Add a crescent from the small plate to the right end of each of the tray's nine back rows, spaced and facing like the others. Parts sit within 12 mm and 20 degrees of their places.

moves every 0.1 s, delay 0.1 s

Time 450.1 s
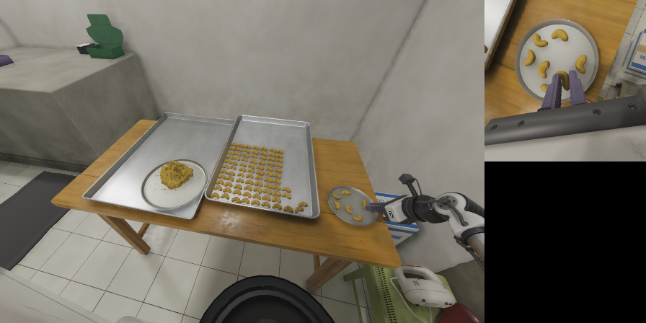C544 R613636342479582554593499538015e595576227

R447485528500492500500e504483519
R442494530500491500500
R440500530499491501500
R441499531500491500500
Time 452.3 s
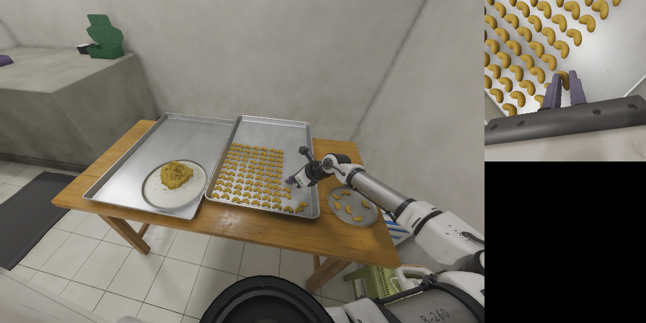C544 R550646376461582541572500569015e596576267

R500507500500500500504
R500504500
R500502500
hold
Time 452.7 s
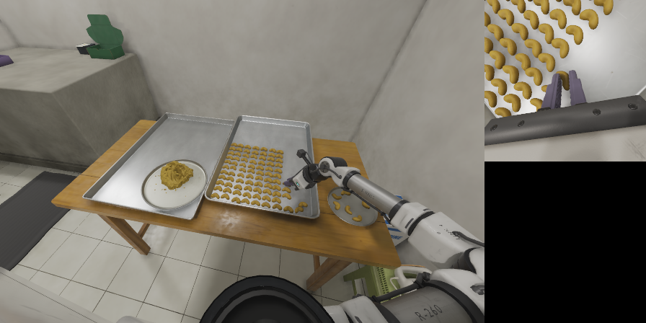C544 R550648376461582541572500569015e596577268

hold
hold
hold
R501495500
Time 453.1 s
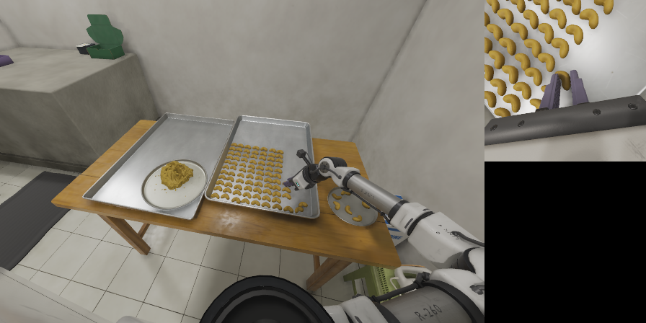C544 R550649376461582541572500569019e595578268

R501489499500500500505
R503479497501501500500
R507471494501502500500
R518467486500505500500
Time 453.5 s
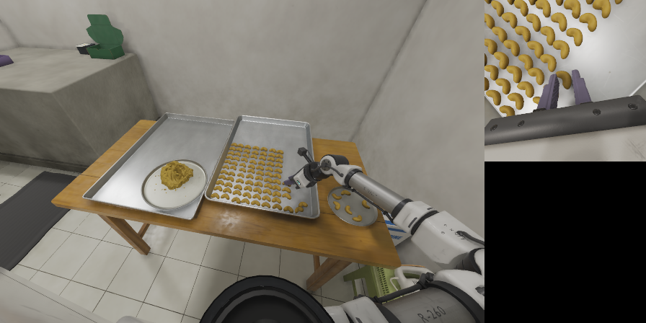C544 R551645376461582542573499569024e596575266

R530470477500509501500
R539480469500514501500
R544491465501517501500
R546498464501518500500
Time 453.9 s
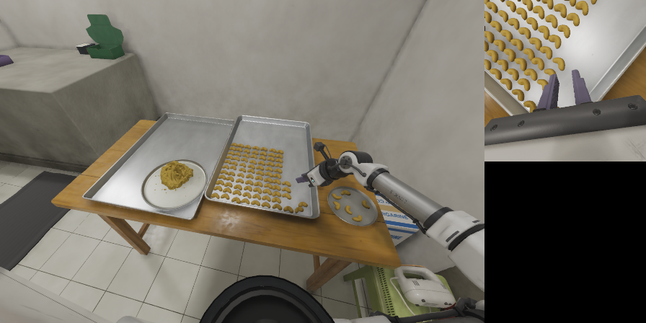C544 R562633367466582547581499559024e597568253

R548500463501519500500
R548500463500519501500
R547501463500519501500
R544503466500519500500
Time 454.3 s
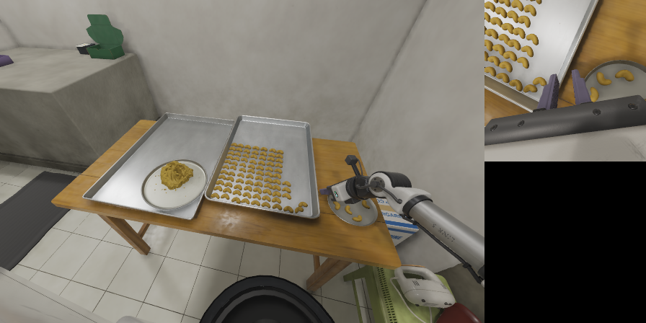C544 R581632352479581555593499536024e595564232

R540505469501519500500
R532507475501517500500
R525509480500514500500
R516509488500510500500
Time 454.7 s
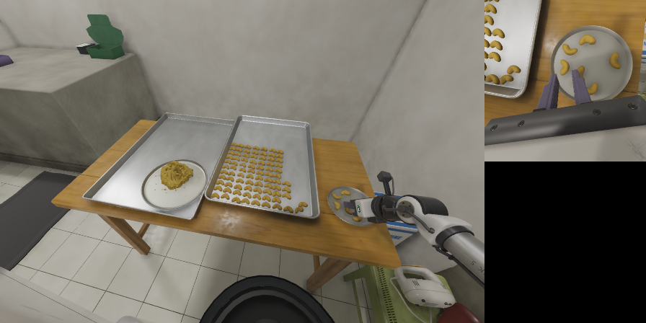C544 R597634339494580560599500510024e591560219

R510507493500507500500
R504504497
hold
hold
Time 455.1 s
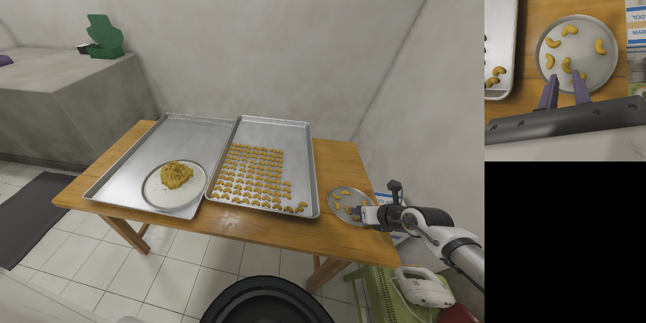C544 R602637336500580560600500500024e590559216

hold
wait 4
R499505504
R499510508
R500517513500499500500
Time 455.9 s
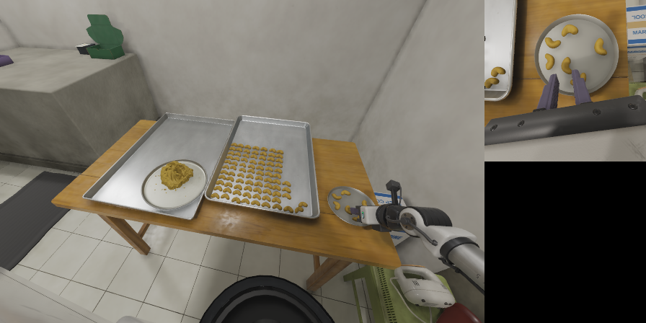C544 R602638337500580560600500500024e590559217

R501520515500498500500
R500520515
R500516512
R500510508
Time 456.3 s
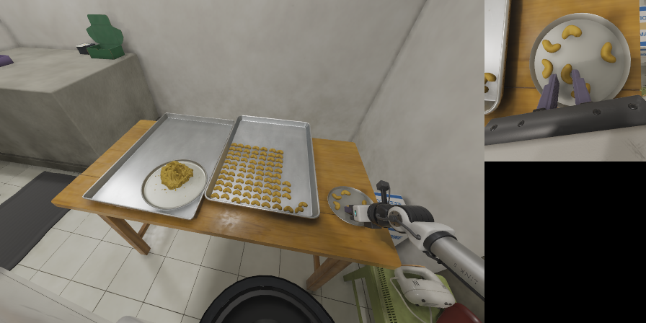C544 R602646342499580560600500502024e593564223

R500506505
R500503502
hold
hold
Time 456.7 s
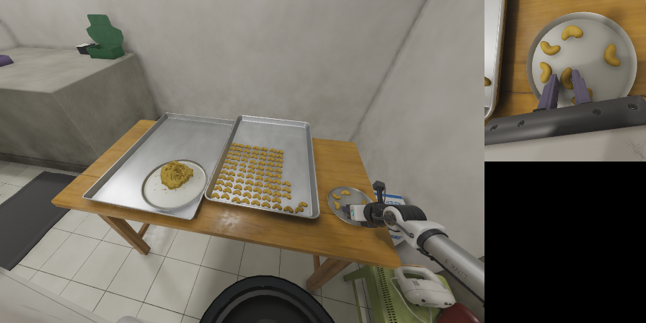C544 R602648344499580560600500502024e594566226

R500500500500500500497
hold
R500500500500499500496
R500500500500499500497
R500500500500500500500
R500500500500501500497
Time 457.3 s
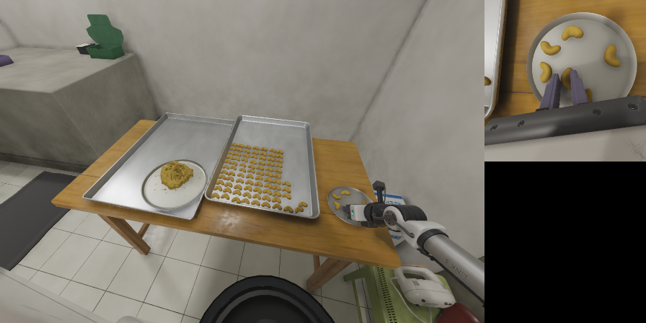C544 R602648344498580560600500503018e594566226

hold
hold
hold
R500500500500499500497
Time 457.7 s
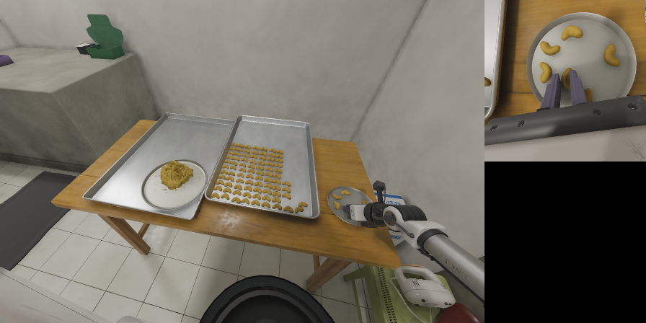C544 R602648344499580560600500502016e594566226

hold
R500500500500500500500
hold
hold
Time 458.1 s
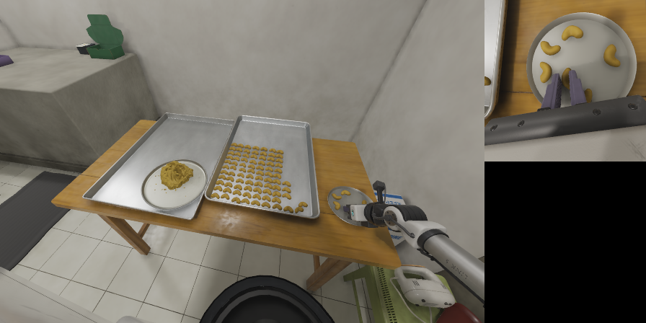C544 R602648344499580560600500503015e594566226

R499496501
R499490501
R497481502500501500500
R494473505500504500500
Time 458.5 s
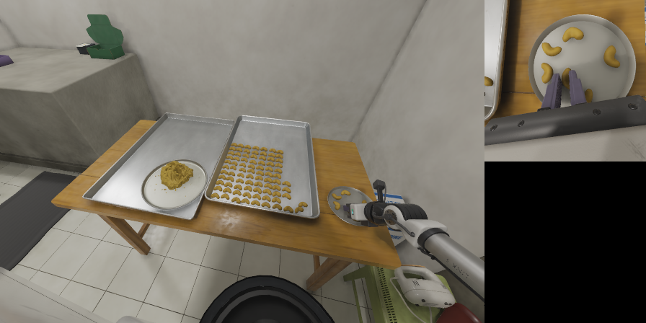C544 R601645344499580560600500502015e594563226

R485469513500511500500e497472511
R475471521499518500500e501484518
R469482526499524500500e506503527
R469491527500528499500e509513538
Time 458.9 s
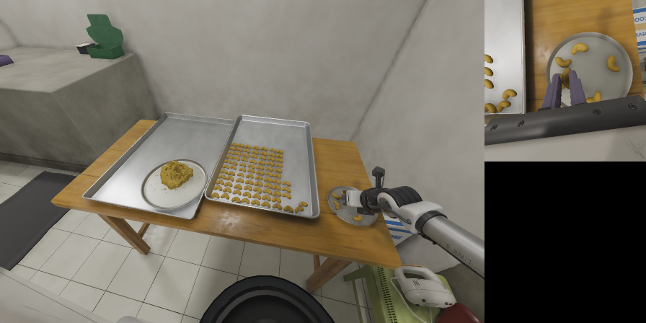C544 R596634349507580559599500489015e593556230

R467497528500533499500
R463497531501537499500
R460499533501540499500
R459500533500540500500
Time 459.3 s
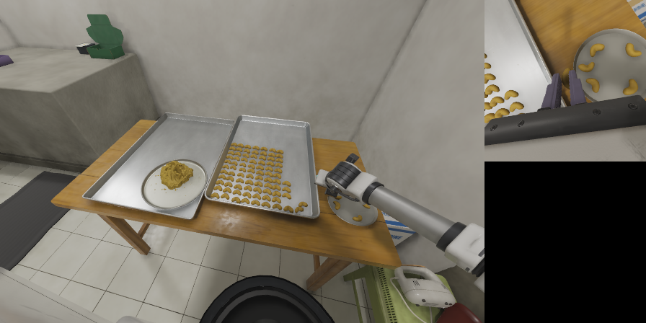C544 R582632361532580551585499447015e596562251

R459502532500540500500
R458504532500540499500
R459509530499540499500e455512588
R463514526499540500500e447500579
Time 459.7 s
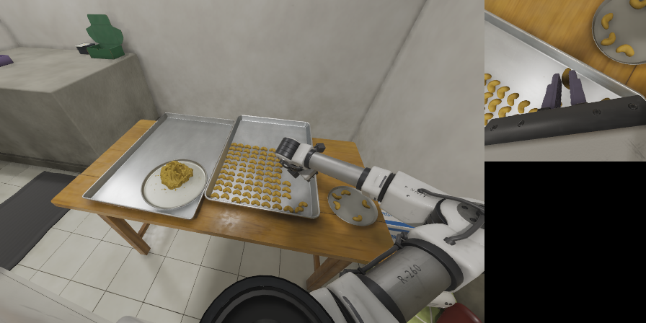C544 R565632374554580526544500410015e588568289

R469516521500538499500e447490563
R476516516500534499500e451491549
R483514511500527500500e462498534
R490509507500518500500
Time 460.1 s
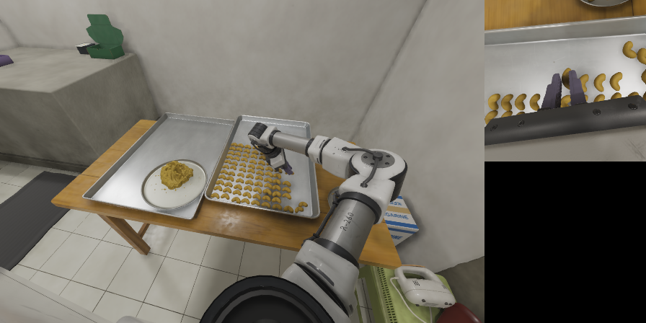C544 R552639384561579494492499400015e567567316

R495505504500510500500
R498503501
hold
hold
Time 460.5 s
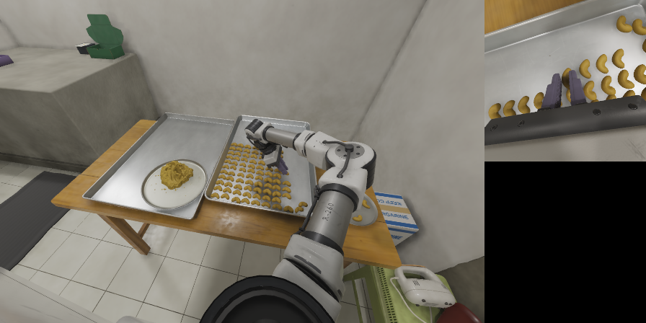C544 R549641385559579483474499404015e560568322

hold
R505503499
R509508498
R510513498
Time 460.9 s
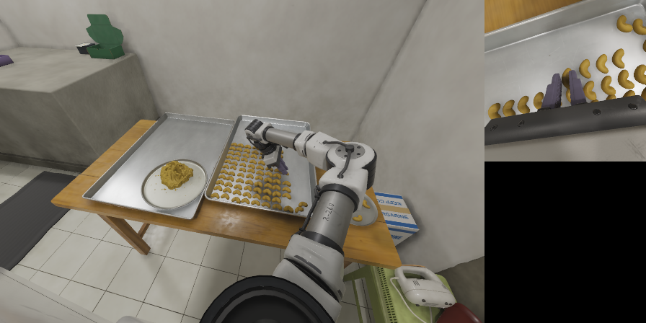C544 R550642385559579484474499403015e561569321

R506515498
R503513499
R501509500501500500504
hold
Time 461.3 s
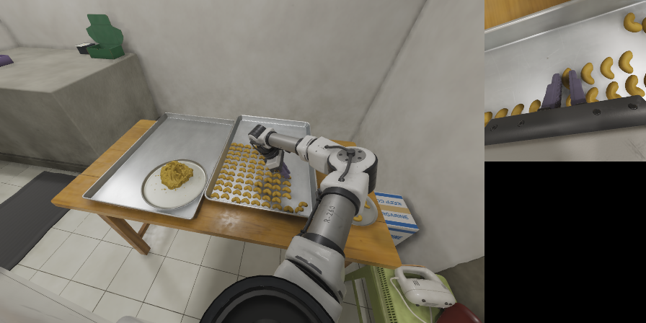C544 R553647385559579483474499403015e562571321

R500501500500500500500
hold
hold
hold
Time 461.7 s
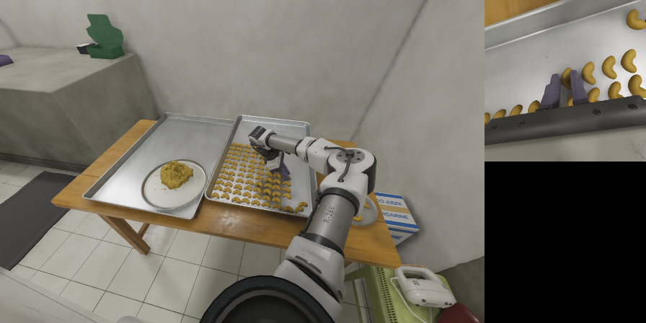C544 R553648385559579484474500403019e562572321

hold
hold
R501495499
R502488499500500500504
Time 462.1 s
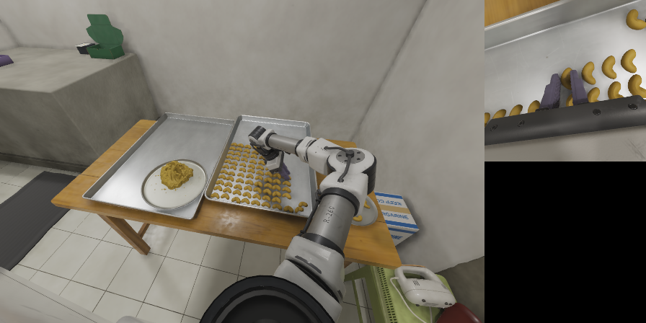C544 R553648385559579484474500403019e562571321

R505477497500501500500
R509469494e506473492
R522467486500503501500e513466484
R537471478500505501500e522469474
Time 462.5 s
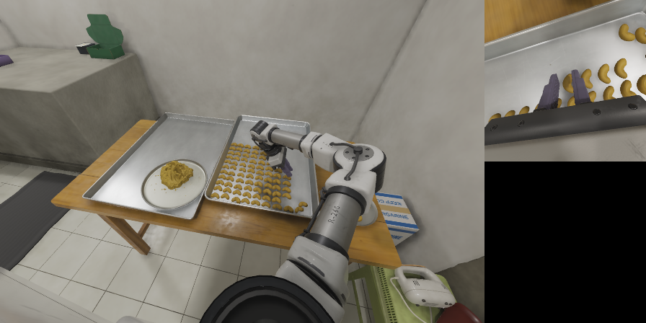C544 R555638383558579484473500404023e565562317

R548482471500507501500
R552493468500508501500
R551501468500509501500
R547504471500509501500
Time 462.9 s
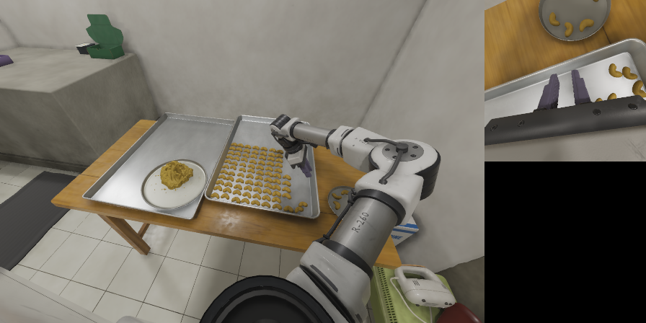C544 R572632373556580479465500406023e574556307

R537507477500508501500
R529509482500507501500
R518509488500505500500
R511507493500503500500
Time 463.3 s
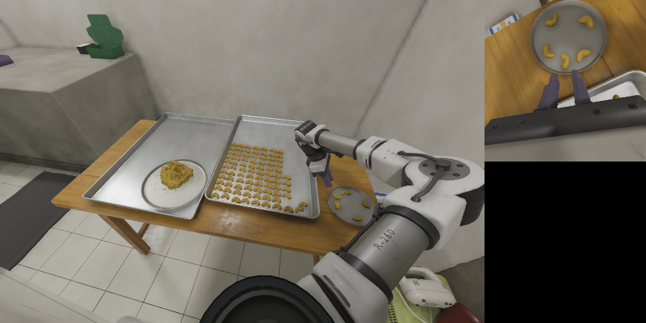C544 R589635362551581472454499411023e582557296

R504504498
hold
hold
R500500500
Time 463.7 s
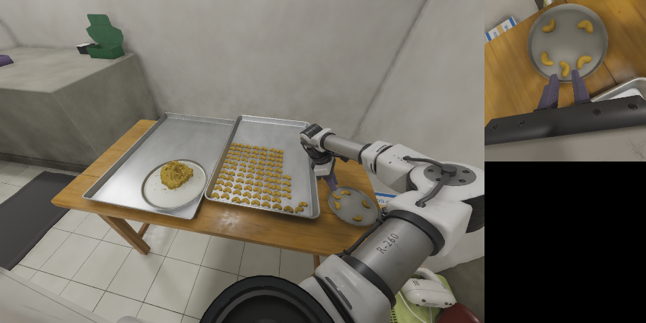C544 R591636361551581472452499412023e583557295

R500501499
R503505498
R506509497
R510516495500499500500
R513520493501498500500
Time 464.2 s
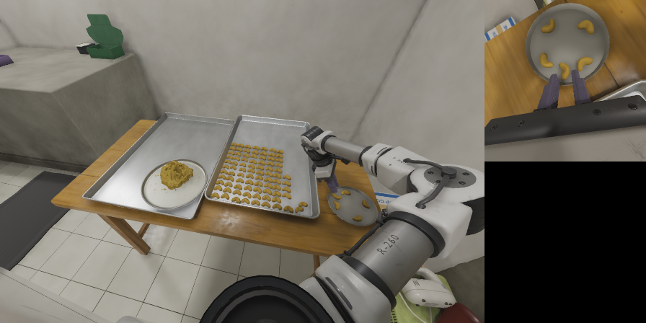C544 R593639360551581472452499412023e583558295

R513521493
R510517495500499500500
R507511497
R504507497
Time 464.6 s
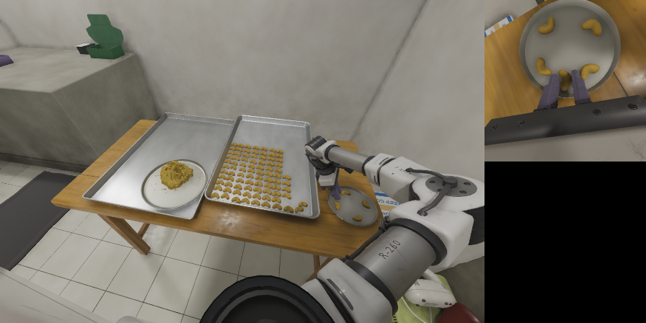C544 R597646357552581473454499411023e585562293

R502503498
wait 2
R500500501500500500497
R500500500500500500496
R500500500
hold
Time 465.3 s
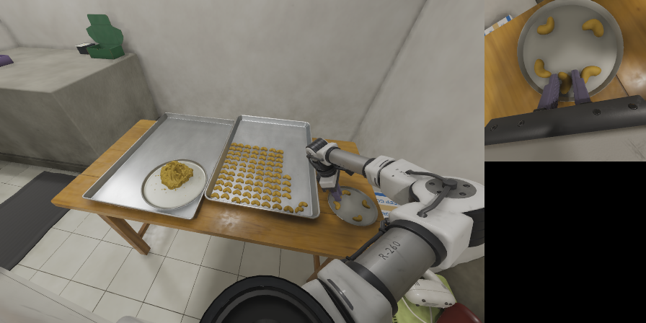C544 R598648357552581473454499411023e585563292

hold
R500500500500500500497
hold
hold
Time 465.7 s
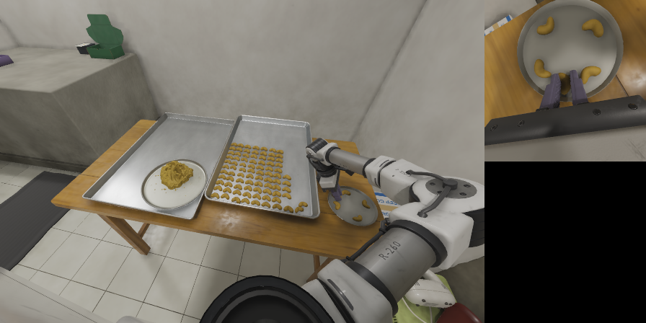C544 R598648357552581473454500411017e585563292

R500500500500500500497
hold
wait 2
R500498500
R500495501
